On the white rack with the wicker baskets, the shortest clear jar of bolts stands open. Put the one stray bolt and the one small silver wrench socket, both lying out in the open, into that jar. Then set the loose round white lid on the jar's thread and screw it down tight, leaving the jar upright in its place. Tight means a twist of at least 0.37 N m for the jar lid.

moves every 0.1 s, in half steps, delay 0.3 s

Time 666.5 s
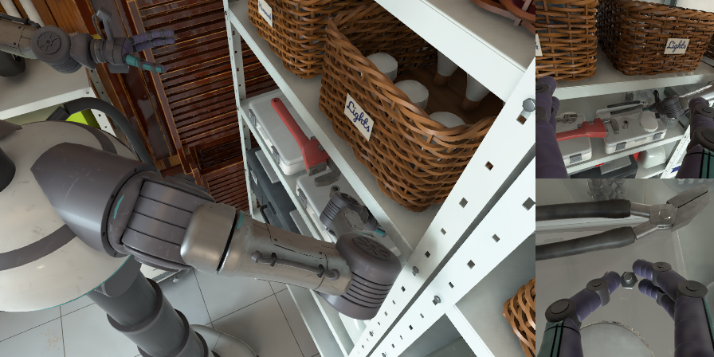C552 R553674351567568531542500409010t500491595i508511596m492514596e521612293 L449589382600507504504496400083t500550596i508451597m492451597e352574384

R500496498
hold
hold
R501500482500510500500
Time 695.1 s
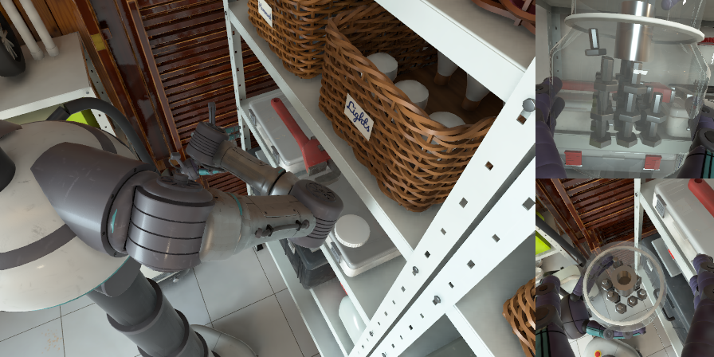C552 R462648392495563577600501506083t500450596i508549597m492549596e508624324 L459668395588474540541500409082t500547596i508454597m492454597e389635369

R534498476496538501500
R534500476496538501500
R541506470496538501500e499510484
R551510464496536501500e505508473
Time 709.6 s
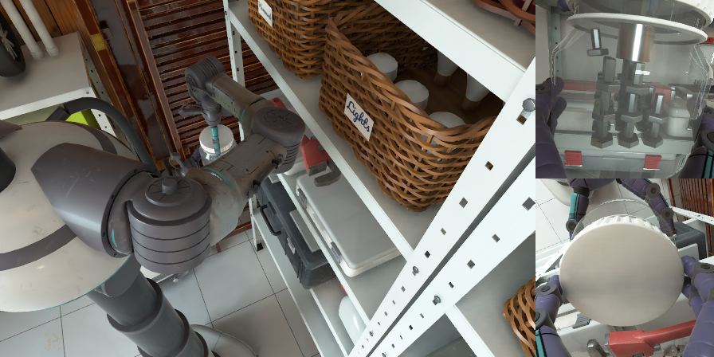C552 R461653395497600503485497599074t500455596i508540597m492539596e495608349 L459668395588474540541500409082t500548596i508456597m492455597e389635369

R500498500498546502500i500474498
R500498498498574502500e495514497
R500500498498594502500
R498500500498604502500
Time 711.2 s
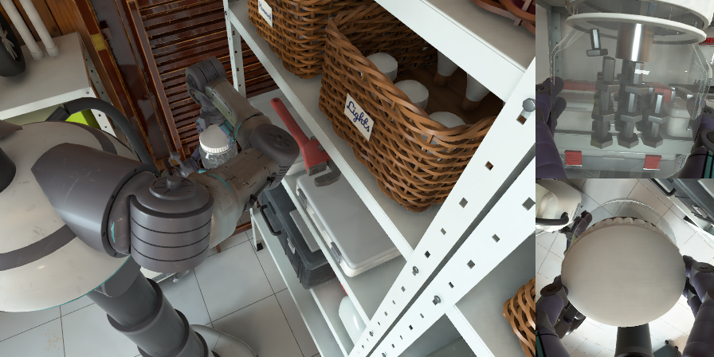C552 R461654395497600503587504451069t500459596i508539597m492539596e491616347 L459668395588474540541500409082t500548596i508455597m492455597e388635369

R500498500498606502500
R500500500496606503500e500498500
R500500500497606505500
R500498500496606503500e498502500
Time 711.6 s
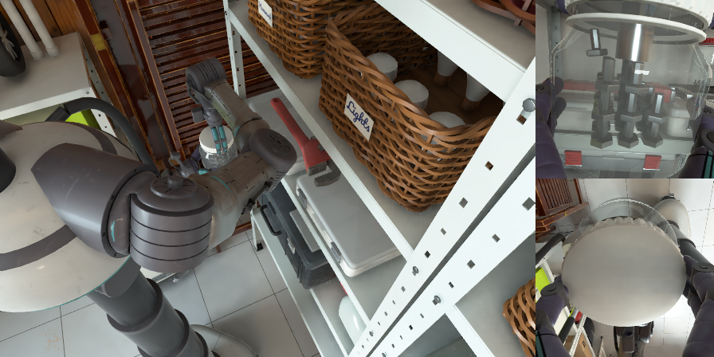C552 R461654395497600503529503404069t500459596i508539597m492539596e490618346 L459668395588474540541500409082t500548596i508455597m492455597e388635369

R500498500496604503500e500498502
R500498500498596502500
R500498500498588502500e502496502
R500500500498578502500
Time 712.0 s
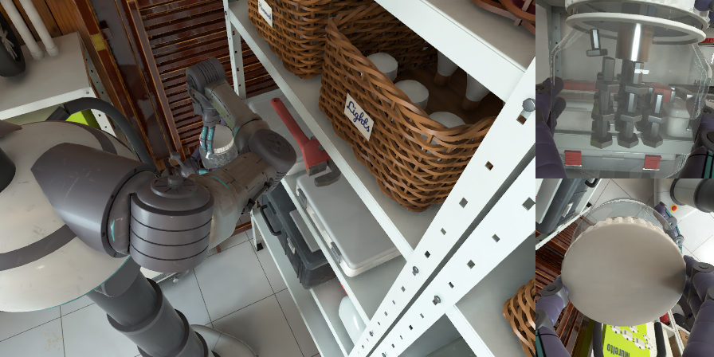C552 R461654395497600502454501411069t500459596i508539597m492539596e490618346 L459668395588474540541500409082t500548596i508455597m492455596e389635369

R500500500498568502500
R500498500498558502500
R500498500498552500500e500498500
R500498500500544500500
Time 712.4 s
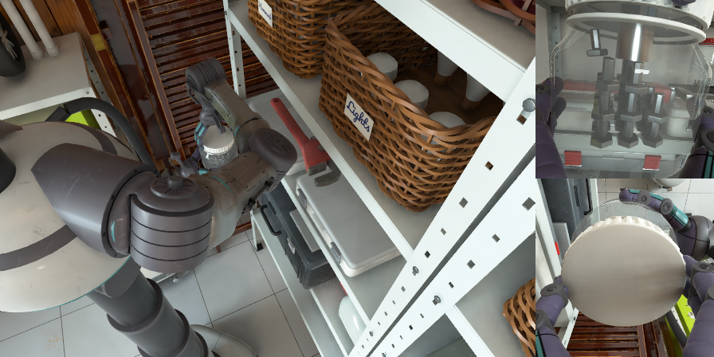C552 R461654395497600503410498457069t500459596i508539597m492539596e490618346 L459668395588474540541500409082t500548596i508455597m492455596e388635369

R500498502500538500500e504494499
R500500502500524500500
R500498502500512500500
hold
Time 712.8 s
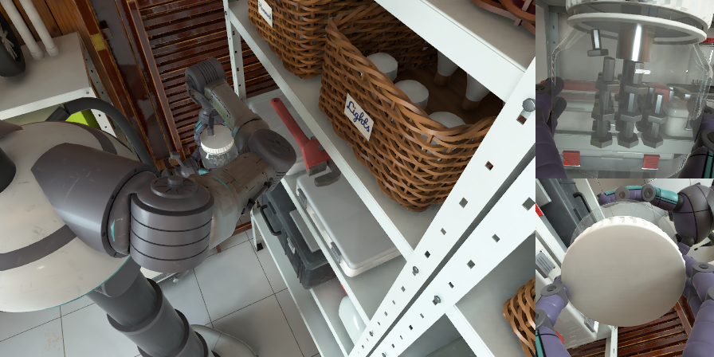C552 R461654395497600502400497491069t500459596i508539597m492539596e490618346 L459668395589474539540500408082t500548596i508456597m492455597e388635370

hold
Rt500524500i500481500m500478500
Rt500508501i500493501m500492501
Rt500499500i500501500m500501500
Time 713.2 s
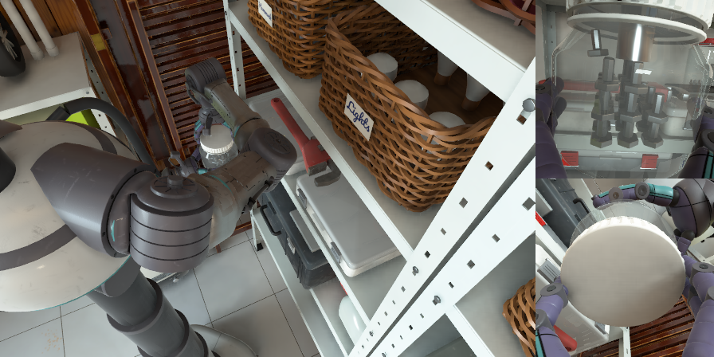C552 R460654395497600502400497499069t500459596i508539597m492539596e490617346 L459668395589474537539499408082t500548596i508456597m492455597e389635370

hold
R500500500i500501500m500501500
Rt500500501
Rt500498500i500502500m500502500
Rt500494500i500506500m500507500
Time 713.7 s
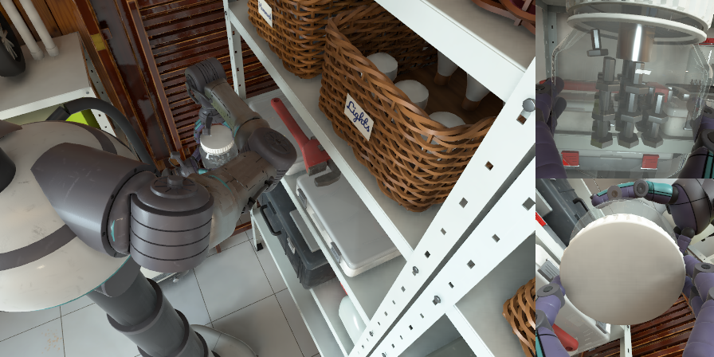C552 R461654395497600502400497501073t500456596i508541597m492541596e490617346 L459668395589474538540500408082t500548596i508456597m492455596e389635370

Rt500496499m500505500
Rt500499500i500503500
R500498500500492500500
R500498500502456500500t500498500i500502500m500502500
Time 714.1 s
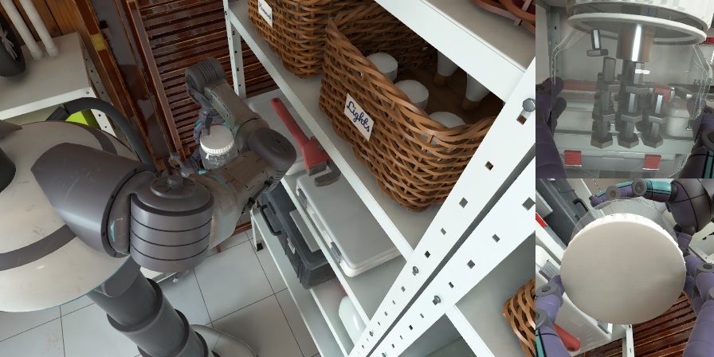C552 R461654395497600503400497502079t500454596i508544597m492544596e490618346 L459668395588474540541500409082t500548596i508456597m492455596e389635369

R500500498502416498500
R500500498504396497500t500498500m500502501
R500498500504390497500
R500500500504390497500
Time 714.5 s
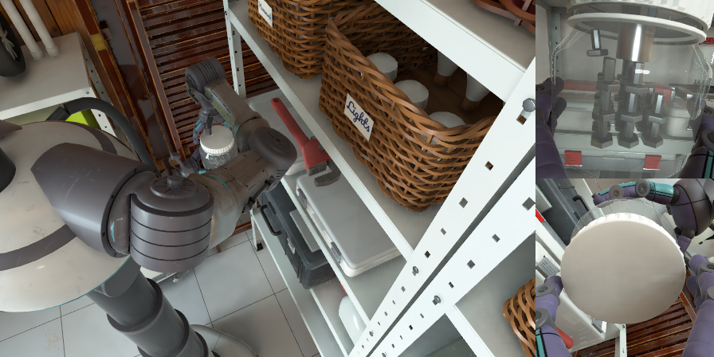C552 R461654395497600503401497489083t500452596i508547597m492547596e491617347 L459668395588474540541500409082t500548596i508456597m492455596e389635369

R500500500503390495500
R500498498503390495500e504490501
R500498498504392497500
R500500498504392497500
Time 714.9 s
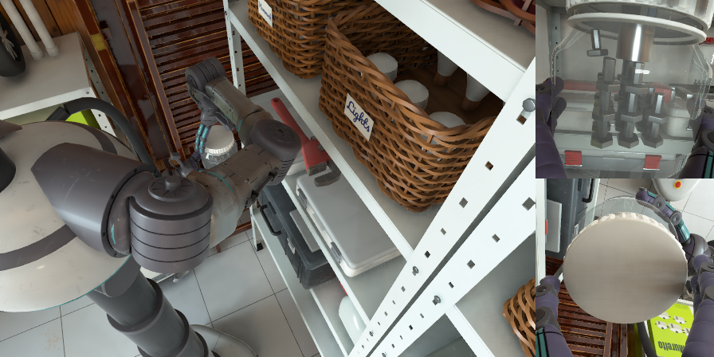C552 R461654395497600503437500422083t500450596i508549597m492550597e493613347 L459668395588474540541500409082t500548596i508456597m492455596e389635369

R500500500503390495500
R500500500501390496500
R498498500502390498500e502492502
R500498498504390497500
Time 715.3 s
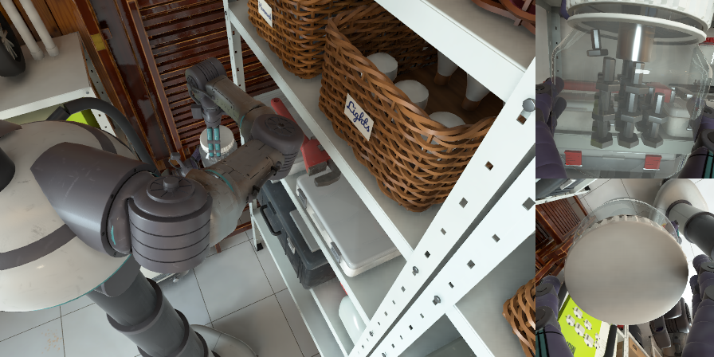C552 R461654395497600503512503401083t500450596i508549597m492549597e494611348 L459668395588474540541500409082t500548596i508456597m492455596e389635369

R500498498506398497500
R500500498515430493500
R500500498527464491500
R499500496535482492500
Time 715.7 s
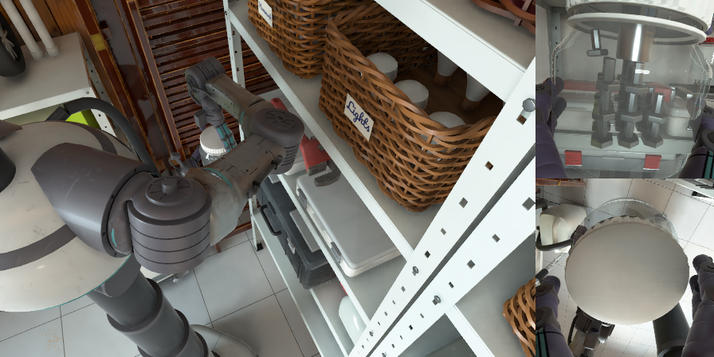C552 R461654395497600502580504440083t500450596i508549597m492549597e494608349 L459669395588474540541500409082t500548596i508456597m492455596e389636369

R499500494535488494500
R499500494535488494500e524514475
R499500496535486492500
R499500496537486491500
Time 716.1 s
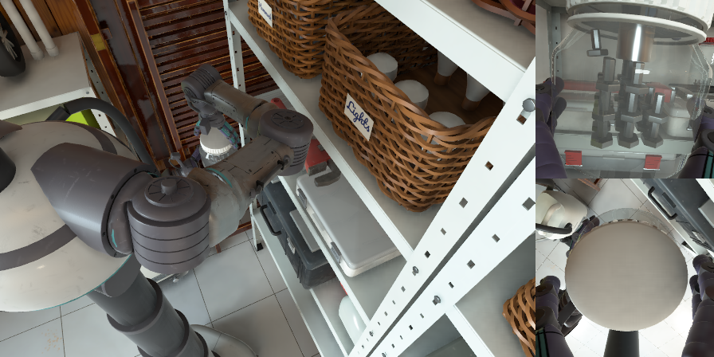C552 R461654395500598519596505472083t500450596i508549597m492549597e499608346 L459668395588474540541500409082t500548596i508456597m492455596e389635369

R499500496537488493500
R499502496533488494500
R500502498531488492500
R500502498529488493500
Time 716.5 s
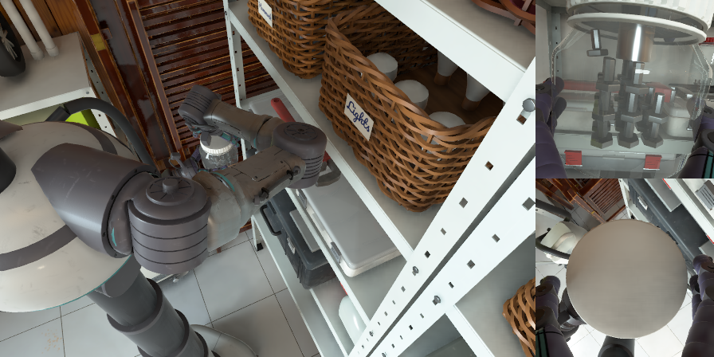C552 R461654394502590544598506484083t500450596i508549597m492549597e504610341 L459668395588474540541500409082t500548596i508456597m492455596e388636369

R499500496526490495500
R499500496522492496500
R500502498517494495500
R500500500511496496500
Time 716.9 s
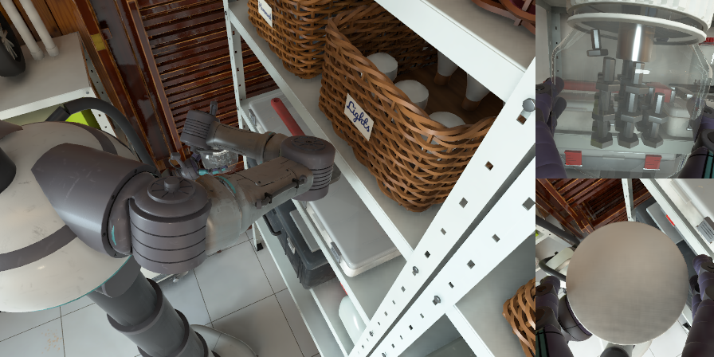C552 R461654394500577564600505494083t500450596i508549597m492549597e507612337 L459668395588474540541500409082t500548596i508456597m492455596e388636369

hold
hold
R502502498502500502500
R502504498t500503500i500498500m500498500
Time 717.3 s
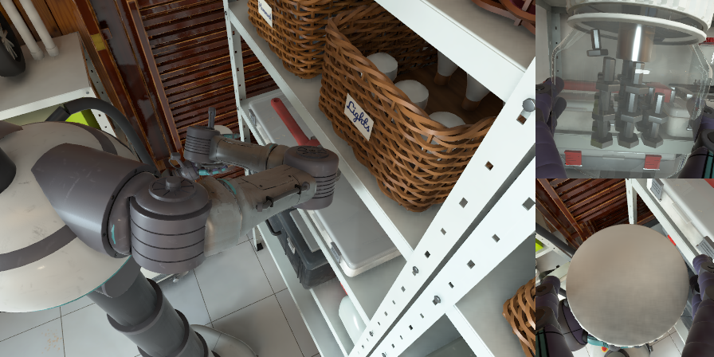C552 R461654394499568573600502499083t500450596i508549597m492549597e508614335 L459668395588474540541500409082t500548596i508456597m492455596e388636369

Rt500506500i500494500m500495500
R500500500500500502500
Rt500505500i500495500m500496499
Rt500504500i500495500m500496499
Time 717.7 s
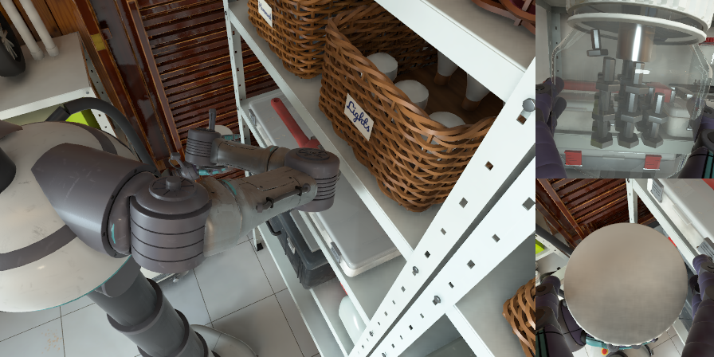C552 R461655394499567574600503499083t500451596i508549597m492549597e508615334 L459668395588474540541500409082t500548596i508456597m492455596e388636369

Ri500495500m500496500
Rt500501500i500498500m500495500
Rt500499500m500499500
Rt500512502i500491501m500491501
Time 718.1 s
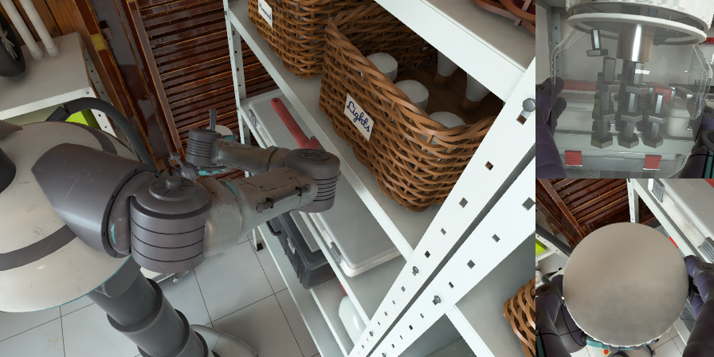C552 R461655394498567574600504499074t500457596i508542597m492543597e508615334 L459668395588474540541500409082t500548596i508456597m492455596e388636369

Rt500525501i500481501m500483501
Rt500533498i500475500m500475500
Ri500475500
Rt500532497i500473499m500474499
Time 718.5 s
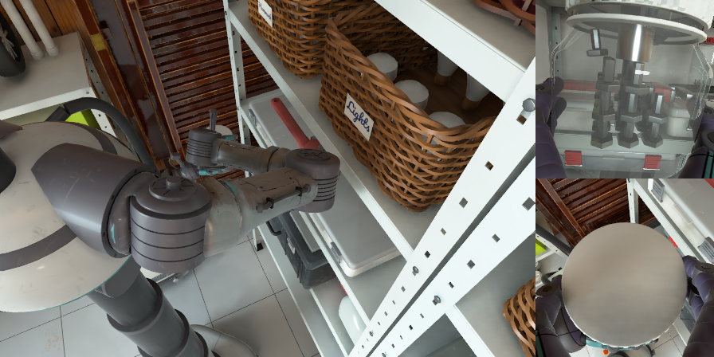C552 R461655394498567574600504499071t500458596i508540597m492540597e508615334 L459668395588474540541500409082t500548596i508456597m492455596e388636369

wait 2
Lt500482504i500519502m500514502
Lt500501500i500500501m500500501
Li500499500m500499500
hold
Lt500499501i500500501m500501501
Lt500500501m500500501
Lt500503499i500496500m500496500
Lt500506496i500493496m500491496
Lt500509493i500490494m500489494
Lt500508494m500492495
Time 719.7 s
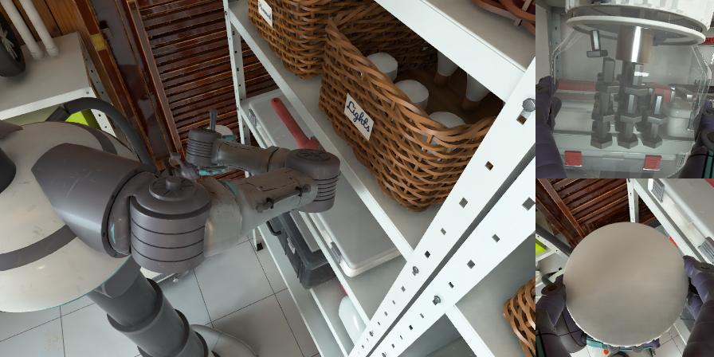C552 R461655394498567574600504499069t500459596i508540597m492540597e508615334 L459668395588474540541500409083t500552595i508452597m492452596e388636369

R500498498 Lt500503498m500496497
hold
hold
Lt500499501
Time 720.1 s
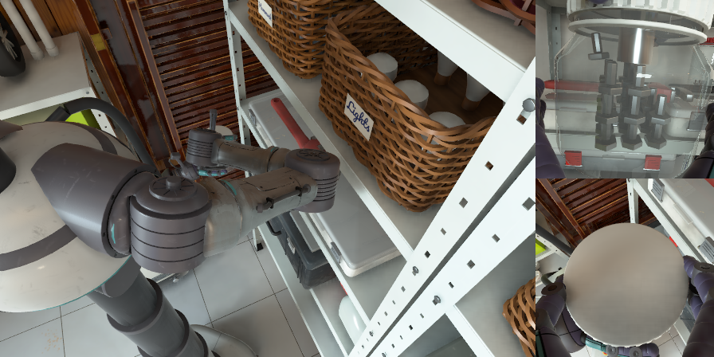C552 R461655394498567574600504499069t500459596i508540597m492540597e508615334 L459668395588474540541500409083t500560589i508444592m492442592e388636369

R503498493500504500500 L484504493t500504497i500495496m500495496
R512500486500510500500e502510487 L460512483t500508494i500491494m500491494
R520502474500518498500 L440516474t500510491i500488491m500489491
R528506464500526498500 L436518471t500509491i500489491m500490491
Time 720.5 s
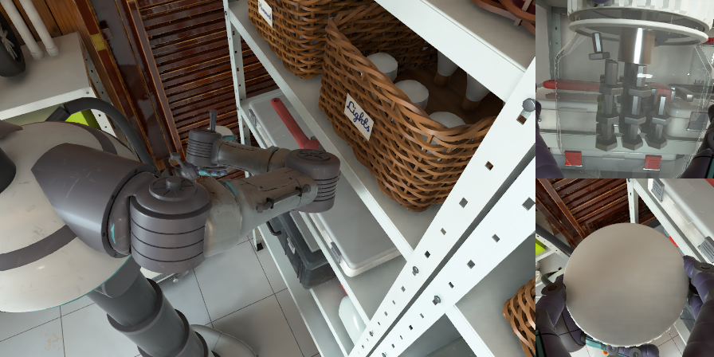C552 R461655394498567574600504499069t500459596i508540597m492540597e508615334 L459668395588474540541500409083t500560590i508441591m492441591e388636369

R535508457498532500500 L438518473t500506494
R542508452498536500500 L445514477
R546508449498538500500 L454512480i500499499
R545508447498538498500 L462510482
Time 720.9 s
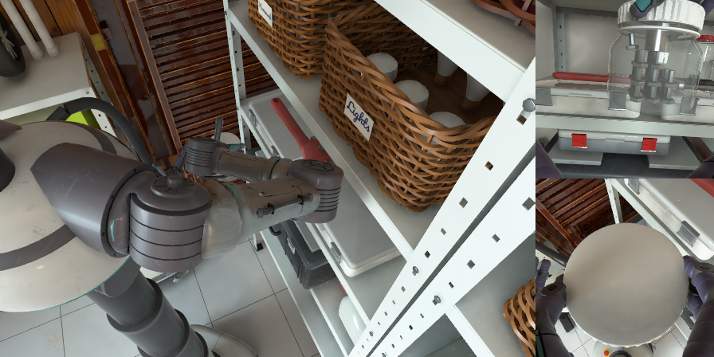C552 R467656387512567573598503481069t500460596i508540597m492540597e510618329 L446672389588474540541500409083t500570581i508428581m492432584e378637369

R543508447498538498500 L474508489
R544508449498538500500e508510468
R546508449498538500500e506512464 L498500498
R546508449498540498500
